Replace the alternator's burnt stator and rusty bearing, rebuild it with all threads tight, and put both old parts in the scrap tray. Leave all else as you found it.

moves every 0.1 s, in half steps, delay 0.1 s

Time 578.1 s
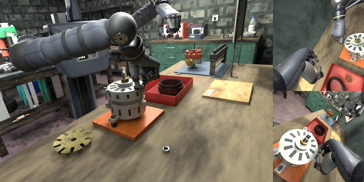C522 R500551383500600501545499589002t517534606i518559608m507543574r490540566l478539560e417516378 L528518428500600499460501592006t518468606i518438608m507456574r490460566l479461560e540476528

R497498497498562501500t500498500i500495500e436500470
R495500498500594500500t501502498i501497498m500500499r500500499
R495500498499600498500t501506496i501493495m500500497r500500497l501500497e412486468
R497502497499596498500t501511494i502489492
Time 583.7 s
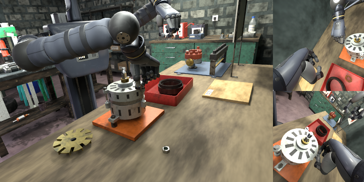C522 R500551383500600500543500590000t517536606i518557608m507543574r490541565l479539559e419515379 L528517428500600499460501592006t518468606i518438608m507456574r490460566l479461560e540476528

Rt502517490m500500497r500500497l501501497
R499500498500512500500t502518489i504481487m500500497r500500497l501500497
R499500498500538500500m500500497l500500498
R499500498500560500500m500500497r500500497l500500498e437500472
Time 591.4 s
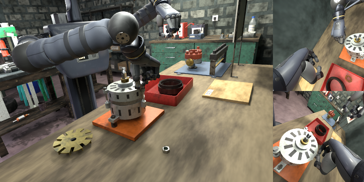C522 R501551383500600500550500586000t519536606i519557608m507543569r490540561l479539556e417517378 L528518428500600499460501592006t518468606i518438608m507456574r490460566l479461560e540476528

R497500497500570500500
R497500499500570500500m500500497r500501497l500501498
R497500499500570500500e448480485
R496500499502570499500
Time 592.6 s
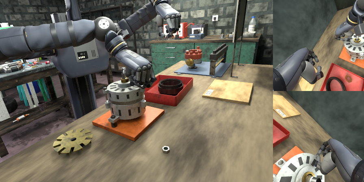C522 R499551382501600500587499451000t518537606i518557609m507545563r490543556l478541551e399505372 L528517428500600499460501592006t518468606i518438608m507456574r490460566l479461560e540476528

R498500501501570502500t501511494i503486491
R496500501500570500500t502509495i503488492
R496500501500570500500t502508496i502490493
R499500503500568500500t503510495i502488492
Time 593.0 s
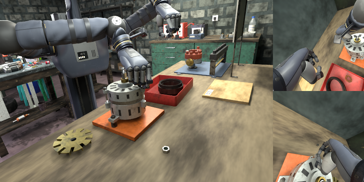C522 R499551382500600500550500414000t516536606i518557608m507545562r490543556l478542551e410501376 L528518428500600499460501592006t518468606i518438608m507456574r490460566l479461560e540476528

R501500504500568500500t503512494i503487492e558496530
R502500506502568499500t503514492i501486491m500500501
R504500505501566502500t504516490i498485489e554480538
R501502504501542502500t505518489i503483488
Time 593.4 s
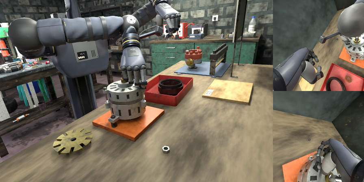C522 R499550382501600500500500400000t515536606i520556607m507545562r490543556l478542551e422501382 L528517427501600500460501592006t518468606i518438608m507456574r490460566l479461560e540476528

R501502504500516500500t506519488
hold
hold
Rt506515491i503486491
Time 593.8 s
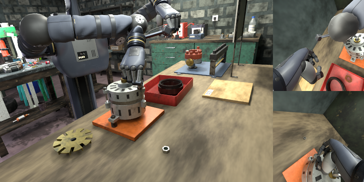C522 R499550383500600499481499402000t514536606i519556608m507545563r490543556l478542551e426499385 L528517427501600500460501592006t518468606i518438608m507456574r490460566l479461560e540476528

Rt502506497i501494497
Rt500499500i500501500
Rt500498500i500502500
Rt500496501i500503500
Rt500495500i500503500
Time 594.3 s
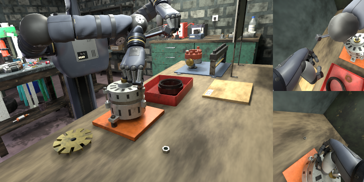C522 R499551383500600500481500402001t514536606i519557608m507545563r490543556l478542551e426499386 L528517428500600499460501592006t518468606i518438608m507456574r490460566l479461560e540476528

R500500500t500498500i500503500
hold
Rt501500500i499502500m500499505r500499502l500499501
Rt502500500m500498507r500498506l501497503
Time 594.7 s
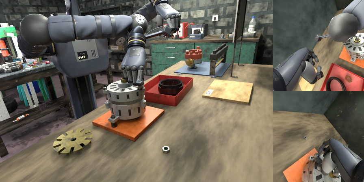C522 R499551383500600500481500402006t514532606i519561608m507545563r490543556l478542551e426499386 L528517428500600499460501592006t518468606i518438608m507456574r490460566l479461560e540476528

Rt503500500m500498507r500499504l501498506
Rm499500506r500498506l501499504
Rr500499505
Rm500501503r500499505l500499504
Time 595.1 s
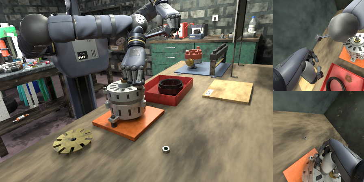C522 R499551383500600500481500402006t517532606i518562608m506543572r490541563l479540556e426499385 L528517428500600499460501592006t518468606i518438608m507456574r490460566l479461560e540476528

R500498500i500499500r500500502l501499503
R500498500500494500500m500500501r500500501l500500502
R499498498500458500500l500500501
R499500496500418500500e433486462
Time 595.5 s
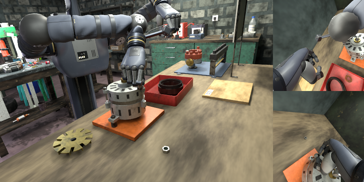C522 R499551383500600500487500401006t517532606i518562608m506543574r490540566l479539559e426499385 L528517428500600499460501592006t518468606i518438608m507456574r490460566l479461560e540476528

R499500496500396500500
R499498498500390500500
R500500500502390499500
R502500499502392499500e423522470
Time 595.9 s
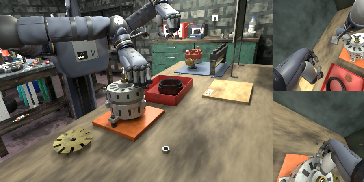C522 R499550382499600500560500420006t517532606i518562608m506543574r490540566l478539560e410498377 L528517428500600499460501592006t518468606i518438608m507456574r490460566l479461560e540476528

R502500499499400498500e440510481
R502498499501410497500
R502498499501416497500
R504500499501416497500
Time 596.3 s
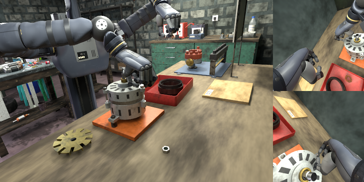C522 R499550382499600500598501480006t517532606i518562608m506543574r490540566l478539560e397502372 L528517428500600499460501592006t518468606i518438608m507456574r490460566l479461560e540476528

R503500497500416500500
R504500499500412500500e538556505
R503500501500406500500
R501502502499412498500
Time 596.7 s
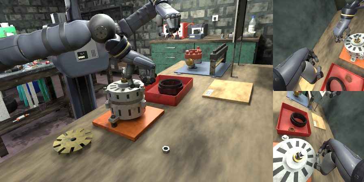C522 R500550382500600501590500543006t517532606i518562608m506543574r490540566l478539560e400512372 L528517428501600499460501592006t518468606i518438608m507456574r490460566l479461560e540476528

R501500504499428498500
R501502502498440501500
R500502500498444501500
R501500502500458500500
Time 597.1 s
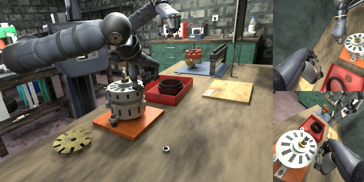C522 R500551382500600500556500583006t517532606i518562608m506543574r490540566l478539560e413516376 L528517428501600499460501592006t518468606i518438608m507456574r490460566l479461560e540476528

R501500502500480500500
hold
hold
hold
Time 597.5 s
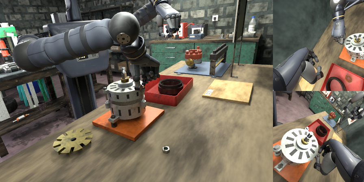C522 R500551383500600501543499590006t517532606i518562608m506543574r490540566l478539560e419516379 L528517428500600499460501592006t518468606i518438608m507456574r490460566l479461560e540476528

Rt500505500i500495500
hold
Ri500495500
R499498498t501500499i501497499
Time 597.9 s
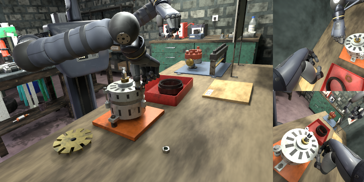C522 R500551383500600500543500590001t517535607i518559608m506543574r490540566l478539560e419516379 L528517428500600499460501592006t518468606i518438608m507456574r490460566l479461560e540476528

Rt501508495i502490494m500500498r500500498l501501498
Rt502515490i503484489m500500497r500500497
R499500498500516500500t502516490i504483488m500500497r500500497l501500497
R499500498500544500500m500500497r500500497l501500497
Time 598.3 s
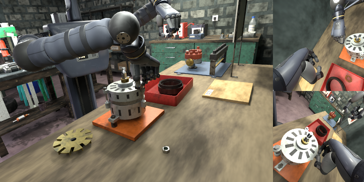C522 R500551383500600500545500589000t518536605i519558608m506543572r490540564l479540558e419516379 L528517428500600499460501592006t518468606i518438608m507456574r490460566l479461560e540476528

R497500499500562500500t502518490i503481487m500500497r500500497
R497500499500568500500t503518489m500500497r500500497l500500498e433498473
R499500498500570500500i504481487m500500497r500500497l500500498
R499500498500570500500
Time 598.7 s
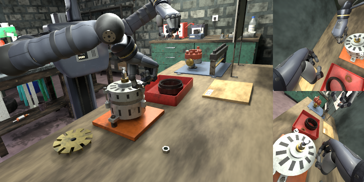C522 R500551382500600500580500561000t515537606i519557608m506543568r490540560l479540555e408516374 L528518428500600499460501592006t518468606i518438608m507456574r490460566l479461560e540476528

R497500499499570498500m500500497r500501497l500501498
R496502499499570498500e462474490
R496502499502570499500
R496502499502570499500m500501498r499501499l500501499
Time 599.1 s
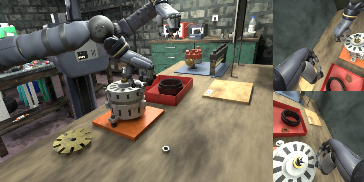C522 R500550382500600500599500512000t515537606i519557608m506543565r490541557l479540552e398512371 L528517428500600499460501592006t518468606i518438608m507456574r490460566l479461560e540476528

R496502501500570500500
R496502501501570502500e513466506
R496502501501570502500t507518489m500501499r500501499l500501499
R497502503499570503500
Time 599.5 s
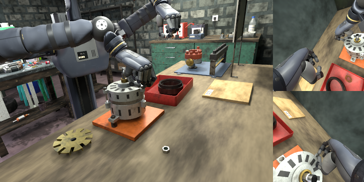C522 R500550382501600501592500461000t514537606i519557608m506544563r490542557l478541551e397506371 L528518428500600500460501592006t518468606i518438608m507456574r490460566l479461560e540476528

R498502505500570500500
R500502506500570500500
R501502508501568502500
R502500512499568503500e560484525
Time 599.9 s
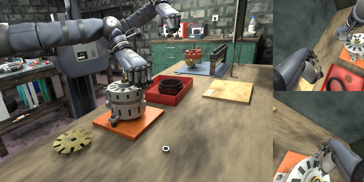C522 R499551381501600501560500420000t514542604i519554606m506545562r490542556l478542551e405503374 L527517427501600500461501592006t518468606i518438608m507456574r490460566l479461560e540476528

R504500516499568503500t506513492i503484490r500501500e564484530 L502500506
R506500517501568502500
R507502514501568502500t506513491i503484490
R507502514501568502500t506514491i503483490e566490540
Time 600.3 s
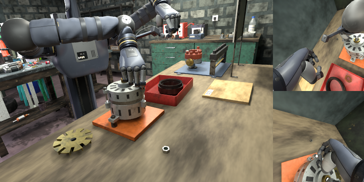C522 R498550381501600500512500401000t514543604i520552606m506545562r490543556l478542551e417501379 L527517427501600500461501592006t518468606i518438608m507456574r490460566l479461560e540476528

R509502514499552503500e552480537
R510502511499524503500t507515490i504483489e529488521
R510504511501506502500t507516489i504482488e514498510
hold
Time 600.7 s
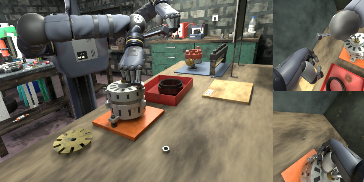C522 R498550382501600500481500402000t513544605i519552607m506545562r490543556l478542551e425498385 L527517428501600499461501592006t518468606i518438608m507456574r490460566l479461560e540476528

hold
R510504509t507514490i504484489m500500501l500499501
Rt506504496i502494495m500499505r500499502 L504500501
Rt505493501i500506500m500499509r500499505l501497505
Rt504488503i498510501m500500508r500498506l501498508
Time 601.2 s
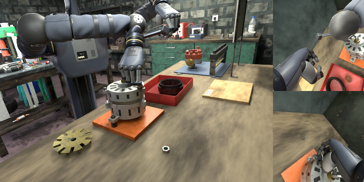C522 R498550382501600500480500402000t513544604i522552607m506544566r490542557l478541552e425498385 L527517427501600499460501592006t518468606i518438608m507456574r490460566l479461560e540476528

Rt505485504i496511501m500500506r500499504
Rt506485505i498506501m500499504
Rt508488503i499501500r500500502
Rt503497500m500500501 L503502501
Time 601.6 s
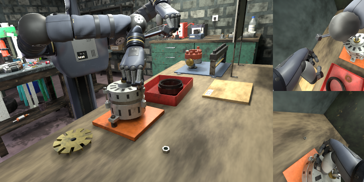C522 R499550383501600500482500402009t517529607i518563608m506543574r490541562l478539559e426498385 L528517428501600499460501592006t518468606i518438608m507456574r490460566l479461560e540476528

Rt500503499r500500502
R495500498t499504499r500500502
Rt499503499 L497498499
Rr500499501
